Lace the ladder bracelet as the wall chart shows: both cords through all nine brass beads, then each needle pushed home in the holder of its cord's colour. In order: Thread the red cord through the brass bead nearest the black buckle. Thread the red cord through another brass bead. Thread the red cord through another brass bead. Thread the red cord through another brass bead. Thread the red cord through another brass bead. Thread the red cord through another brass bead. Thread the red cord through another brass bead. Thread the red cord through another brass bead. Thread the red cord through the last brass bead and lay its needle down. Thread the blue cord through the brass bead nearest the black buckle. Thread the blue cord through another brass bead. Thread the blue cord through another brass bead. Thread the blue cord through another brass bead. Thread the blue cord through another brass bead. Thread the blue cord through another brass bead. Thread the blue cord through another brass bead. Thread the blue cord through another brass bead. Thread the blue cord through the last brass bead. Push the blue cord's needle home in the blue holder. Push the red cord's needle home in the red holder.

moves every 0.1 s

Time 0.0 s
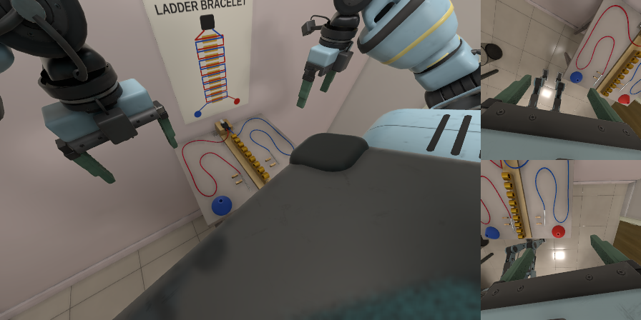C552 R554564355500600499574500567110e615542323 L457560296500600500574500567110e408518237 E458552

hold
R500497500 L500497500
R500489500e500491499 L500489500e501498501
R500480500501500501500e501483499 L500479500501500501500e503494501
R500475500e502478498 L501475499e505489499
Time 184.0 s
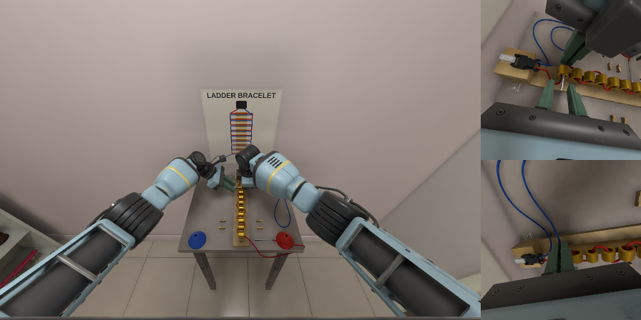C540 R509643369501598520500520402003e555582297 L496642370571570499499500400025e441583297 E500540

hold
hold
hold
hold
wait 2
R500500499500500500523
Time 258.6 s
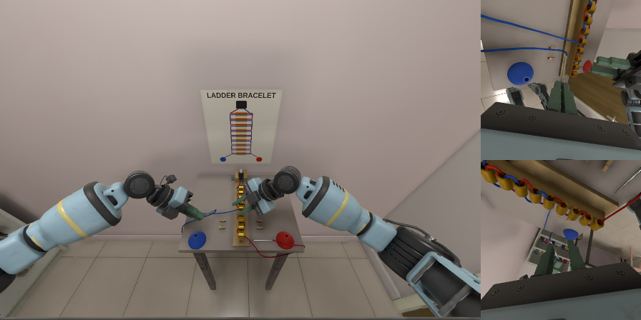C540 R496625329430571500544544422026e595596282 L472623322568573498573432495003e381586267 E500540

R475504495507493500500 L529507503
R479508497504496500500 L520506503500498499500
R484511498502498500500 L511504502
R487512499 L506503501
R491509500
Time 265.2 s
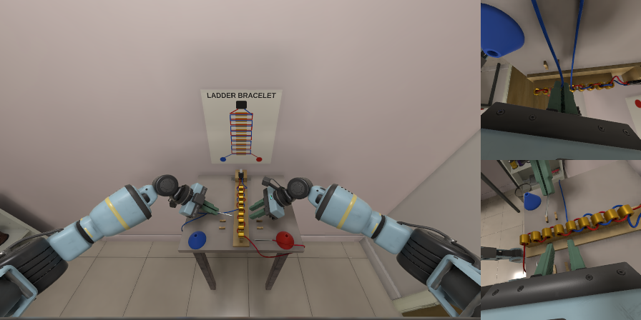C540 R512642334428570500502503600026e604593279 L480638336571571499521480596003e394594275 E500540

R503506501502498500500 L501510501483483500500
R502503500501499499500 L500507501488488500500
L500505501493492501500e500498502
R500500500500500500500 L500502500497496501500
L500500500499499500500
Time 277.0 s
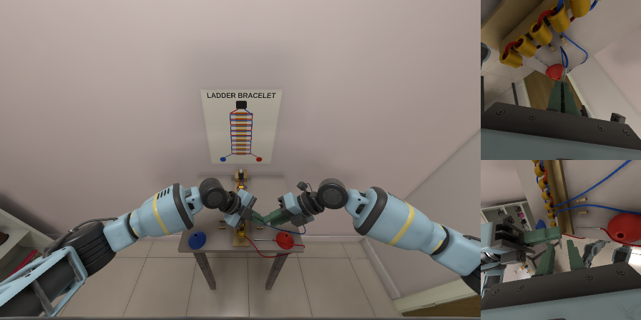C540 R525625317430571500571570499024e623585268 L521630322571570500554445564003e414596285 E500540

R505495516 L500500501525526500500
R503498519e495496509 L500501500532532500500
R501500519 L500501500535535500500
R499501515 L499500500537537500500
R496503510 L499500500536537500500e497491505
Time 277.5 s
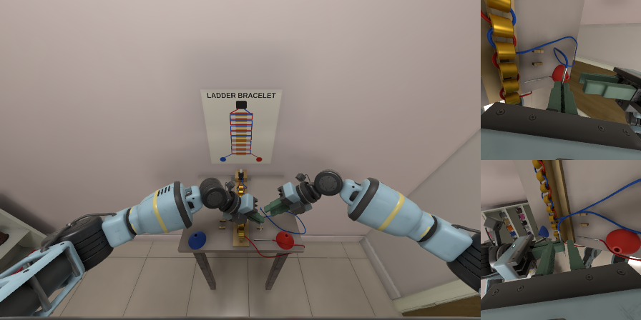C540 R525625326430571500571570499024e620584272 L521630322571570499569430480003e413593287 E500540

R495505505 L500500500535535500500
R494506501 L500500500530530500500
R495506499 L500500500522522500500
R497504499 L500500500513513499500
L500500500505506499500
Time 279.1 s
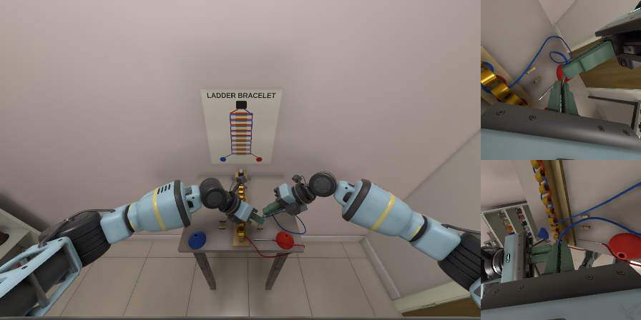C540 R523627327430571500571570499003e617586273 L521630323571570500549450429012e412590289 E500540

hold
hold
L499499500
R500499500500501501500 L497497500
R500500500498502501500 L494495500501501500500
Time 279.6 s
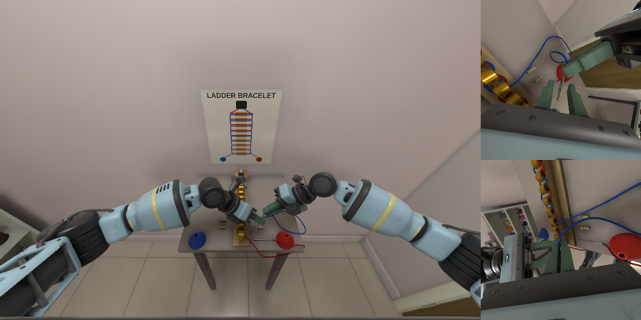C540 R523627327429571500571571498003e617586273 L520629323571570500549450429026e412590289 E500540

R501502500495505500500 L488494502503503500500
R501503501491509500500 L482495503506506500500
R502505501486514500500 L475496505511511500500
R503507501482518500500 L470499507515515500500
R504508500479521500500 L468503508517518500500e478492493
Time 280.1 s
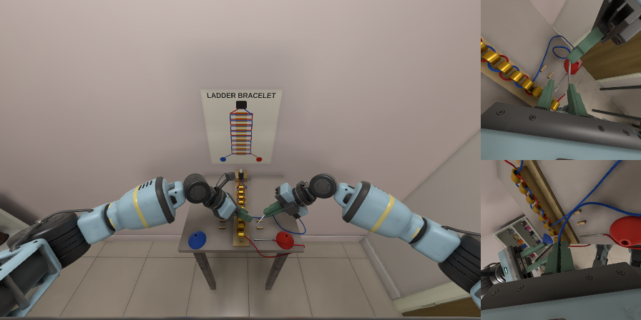C540 R524630327429571500566566465003e617587273 L508627325571570500534465413026e403587286 E500540

R504509500477523500500 L470508508518518500500
R503511501476523500500 L474513508517517500500
R502511501476523500500 L478517506515515500500
R501512501476524500500 L482520505513512500500
R500512501476524500500e498501501 L486520504510510500500
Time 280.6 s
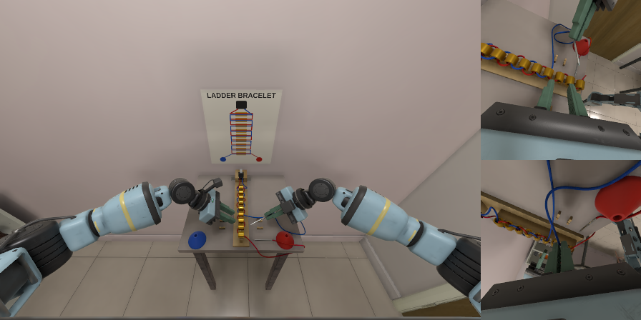C540 R525636327429571499539538416003e617588272 L495636329571570500508492401026e396587281 E500540

R499513500476524500500 L490519503508508500500
R499513501477522500500 L492515502506506500500
R499512501480519500500 L495511501504504500500
R499509501484516499500 L497506501
R500507500489512499500 L499502500501501500500
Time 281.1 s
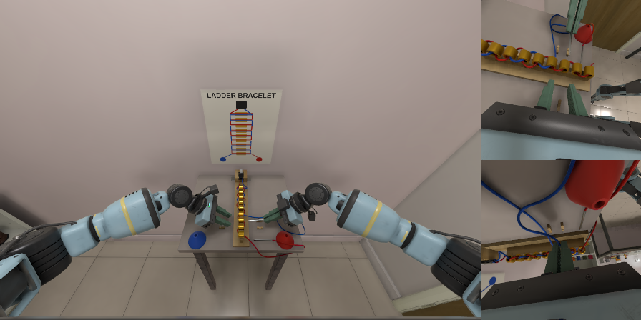C540 R525642328430571499505503400003e615590272 L492642330571570500500500400026e396590279 E500540

R500504500493507500500
R500502500
R500500500499501500500
hold
R500500500
hold
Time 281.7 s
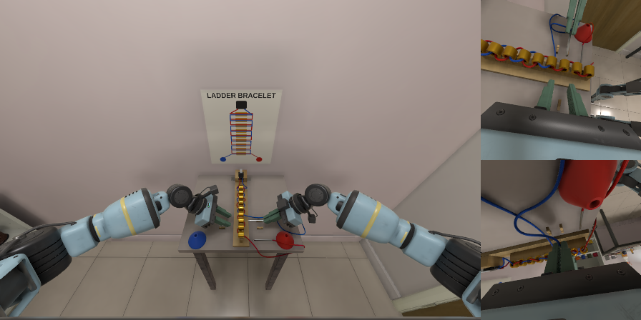C540 R525643328430571499500498400003e615590272 L492642330571570500499500400026e396590279 E500540

Le502508496
Le505516491
Le508520489
Le509519488
Le510519489
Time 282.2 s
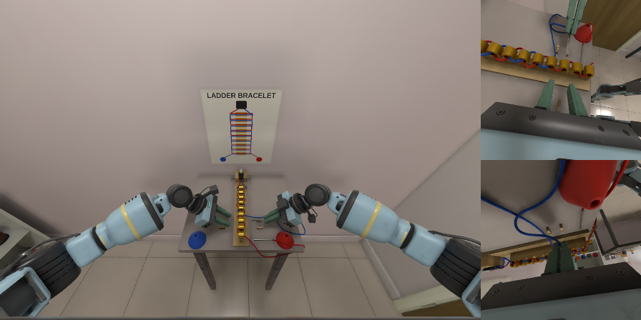C540 R525642328430571499500499400003e615590272 L492642330571570499499500400026e398598275 E500540

L501500501e511519489
Le513520488
Le514518488
hold
hold
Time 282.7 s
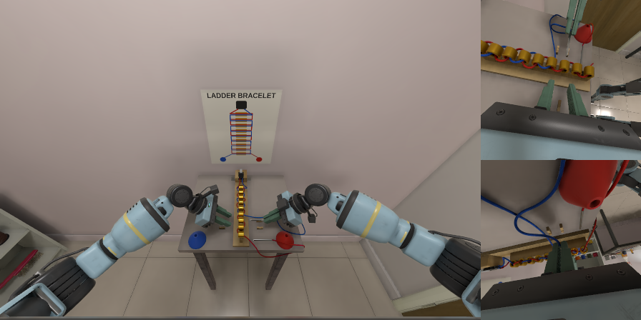C540 R525643328430571499500499400003e615590272 L492642330571570500499500400026e405607270 E500540

hold
R498500500
R496500500 L502500500
R492500500 L504500500
R488501501 L505501500
R485501501 L505501500
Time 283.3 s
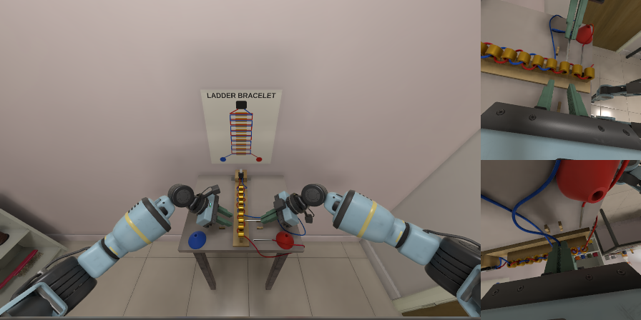C540 R521643328429571499500498400003e613591274 L494642330571570500499500400026e405607270 E500540

R483500500 L504500500
R482499500
R482500500 L501500500
R482500500
R483500500
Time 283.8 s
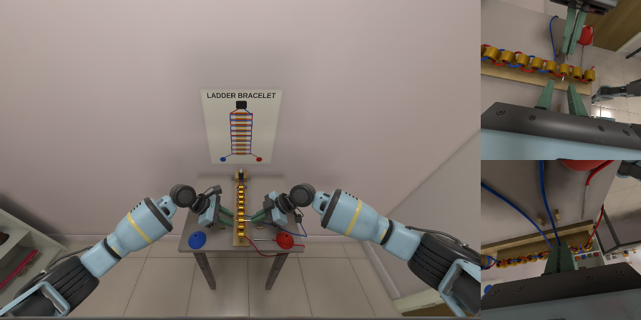C540 R512643328430571499500499400003e607593277 L495642330571570500499500400026e406607270 E500540

R487500499
R492500499
R496500500e499498503
hold
hold
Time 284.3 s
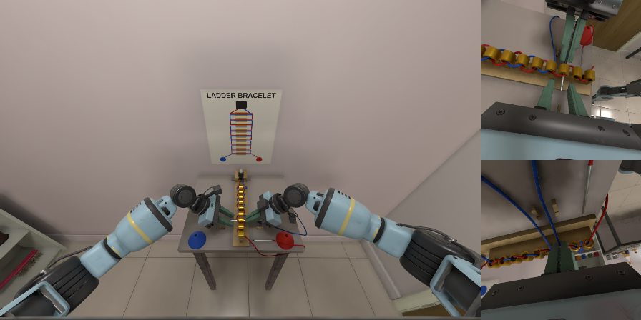C540 R508643328430571499500499400003e605593279 L495642330571570500499500400026e406607270 E500540

hold
hold
L500500500500500500474
hold
hold
hold
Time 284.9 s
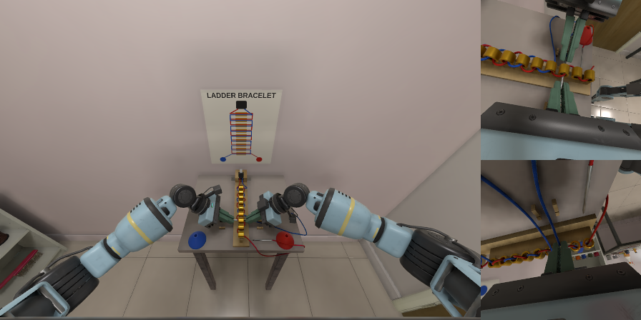C540 R508643328430571499500499400003e605593279 L495642330571570500499500400004e406607270 E500540

hold
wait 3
R500500499500500500522
hold
hold
hold
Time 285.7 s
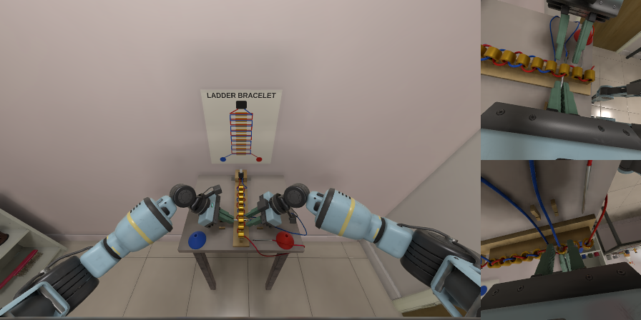C540 R508643328430571499500499400025e605593279 L495642330571570500499500400003e406607270 E500540

R500499501 L499500500
R502496501 L494500499
R504493500 L487500499
R507489499501499500500 L477500500
R510485497502498500500 L467499501501499501500
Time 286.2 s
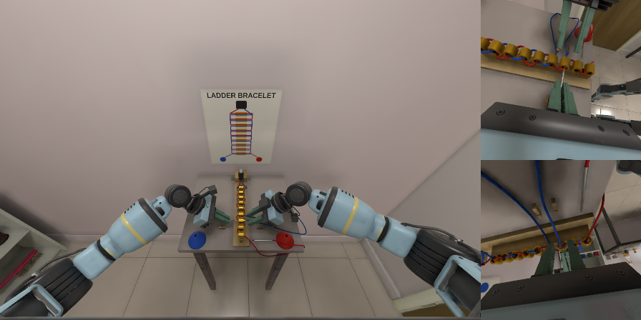C540 R510640328430571499500499400025e606592278 L489642330571570500499500400003e402606268 E500540

R515482494503497500500 L456496502501498502500
R518481491505495500500 L448494504501498504500
R519484489506494500500 L442492506501497506500
R517488488506494500500 L439490507501496507500
R513491491505495500500 L437489507501495508500
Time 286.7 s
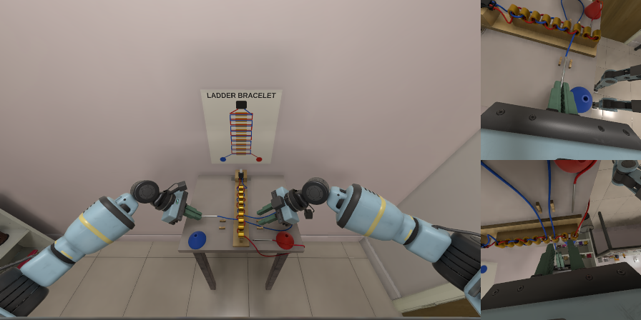C540 R519631323430571500509509401025e616587274 L460638332565576505505503400003e386599262 E500540

R508494494503496500500 L437489508501495508500
R504498497 L436488509501495508500
L436488509502495508500
L435488508502495508500
L436488508502495508500
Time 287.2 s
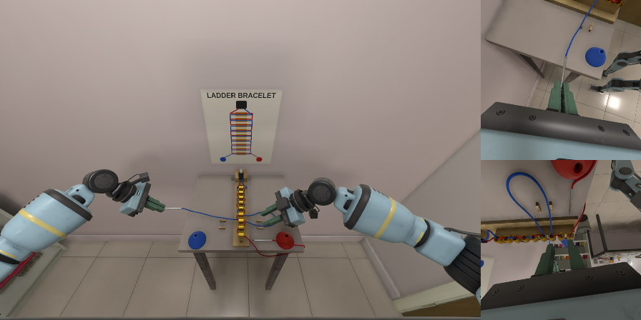C540 R521630321430571499513511401025e619586272 L425632337552584513514507401003e373587256 E500540

L436488509501495509500
L436488509501495509500
L435488508502494508500
L436488508502494508500
L435487508502495509500
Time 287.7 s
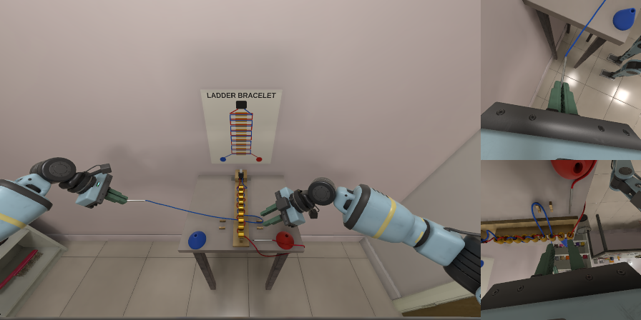C540 R521630321430571499513511401025e618586272 L390625341537591521522513403003e367578253 E500540

L436487508502495508500
L439488508501495507500
L445490508501496507500
L455493506501497505500
L466495505501498503500
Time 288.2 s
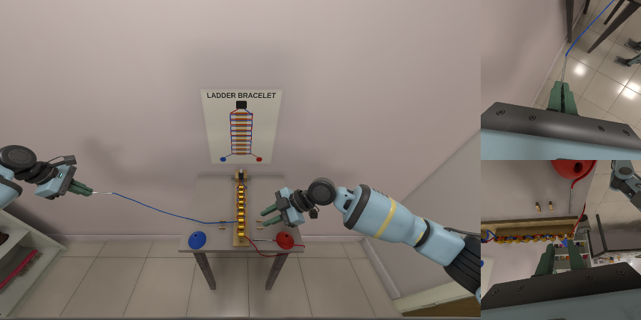C540 R521630321430571499513511401025e619586272 L359620345524594525528518406003e367572257 E500540

L478497504
L489498502
L496499501
hold
hold
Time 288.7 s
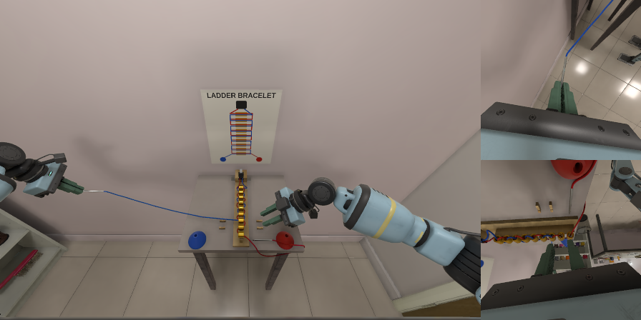C540 R521630321430571499513511401025e618586272 L353619346523594526528519406003e368571260 E500540

hold
L506501498499498500500
L515501495497496499500
L527501491495493498500
L538501488493490496500e493500485
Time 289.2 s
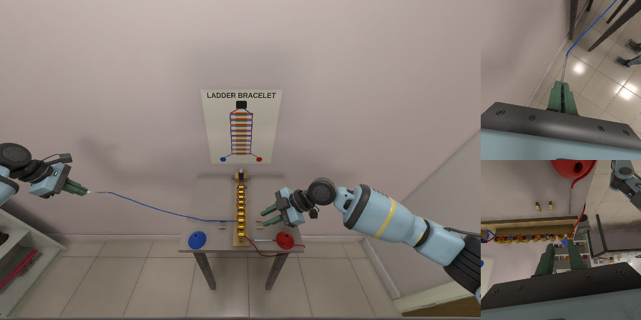C540 R521630321430571499513511401025e619586272 L359619344522595523534515407003e367572257 E500540

L549502484491487495500
L556502481490485495500
L560502480490484494500
L560502480489484494500
L559502480489484494500
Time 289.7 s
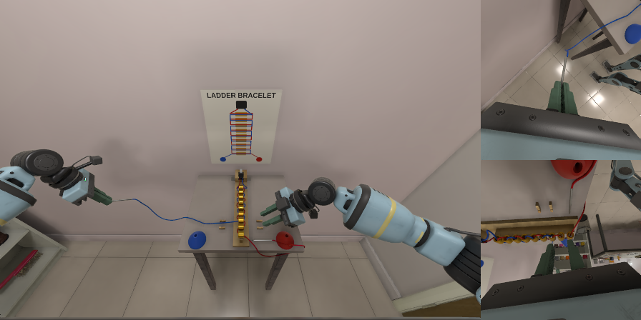C540 R521629321430571499513511401025e618586272 L389620334526596513559495419003e365573251 E500540

L560502480489484494500
R499500500501500500500 L560502481489484494500
R498499500501499500500 L561502481489484494500
R493499500503497500500 L561502482489484493500
R487498500506494500500 L561502484489483491500
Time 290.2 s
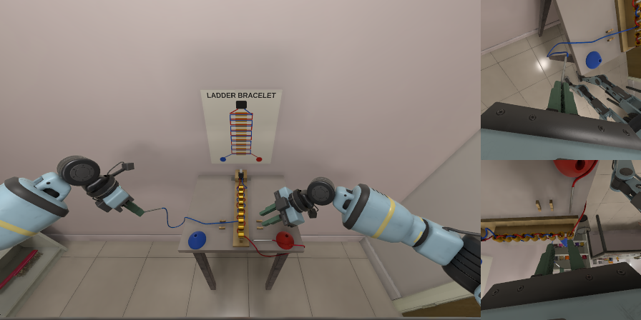C540 R520629321430571499515514402025e618586273 L422621324534594502578473443003e369580254 E500540

R479496500508492500500 L562502487489483489500
R473495500511490500500 L563502490488483486500e517520510
R470495500513488500500 L564503492488482483500
R468494500513487500500e480499516 L563503494489482483500
R467494499513487500500 L561504495490483484500
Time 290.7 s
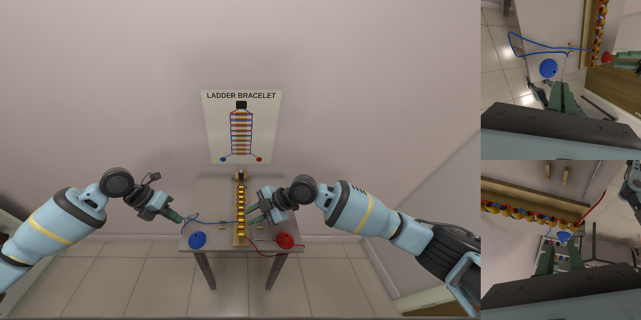C540 R505627321430571500534533412025e609588280 L456622318558582497580443479003e379593259 E500540

R469494500513487500500 L554503498491486486500
R471498500511489500500 L545505499494490489500
R473500500509491500500 L537507500496493493500
R476504500507494500500 L526507501
R480508500504497500500 L517505502500499499500
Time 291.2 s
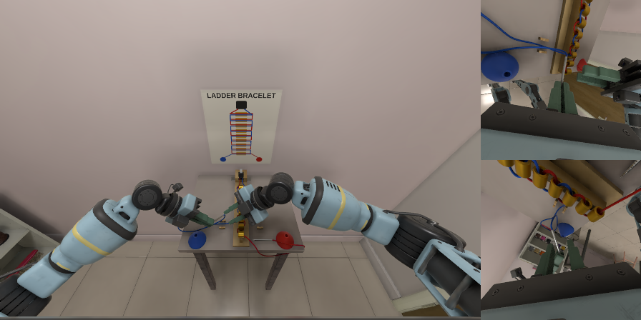C540 R490626322430571500549548428025e597589286 L479625318571570500570429499003e390603261 E500540

R485511500502498500500 L509503501
R488511500 L505502500
R492508500
R495505499
hold
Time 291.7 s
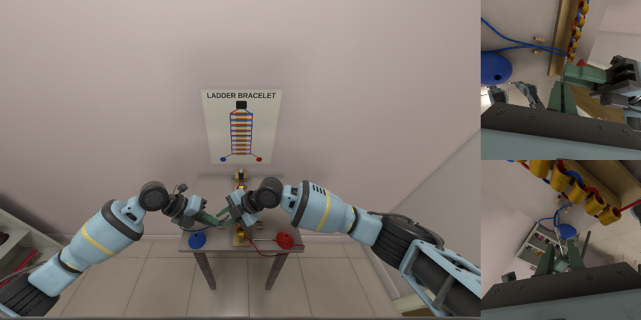C540 R484631321430571500550550429025e592591287 L482626318571570500570429499003e392604262 E500540

R500501500
hold
hold
R500500500500500500475
hold
hold
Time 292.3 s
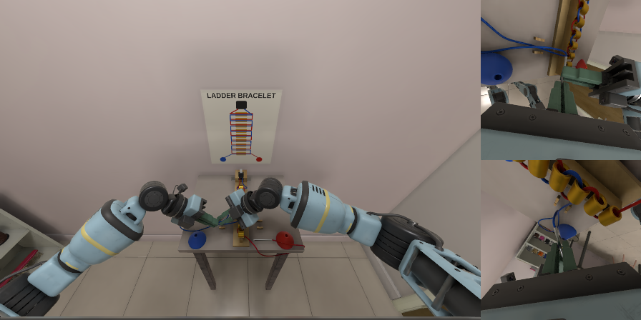C540 R484631321430571500550550429004e591592287 L482626318571570500570429499003e392604262 E500540

hold
hold
hold
L500500501500500500521
hold
L500500500
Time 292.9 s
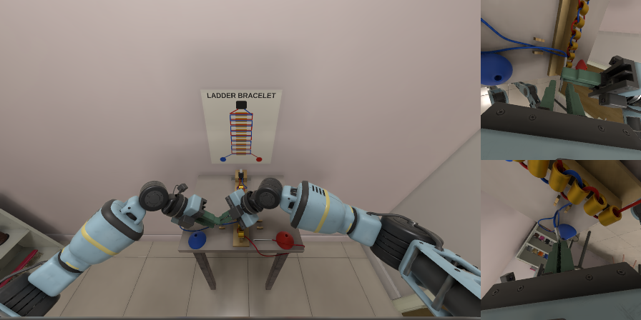C540 R484631321430571500550550429003e591592287 L482626318571570500570429499025e392604262 E500540

hold
hold
R500500500499500500500 L496496500499500500500
R500500501501499500500 L493493501
R499499501510490500500 L493493507
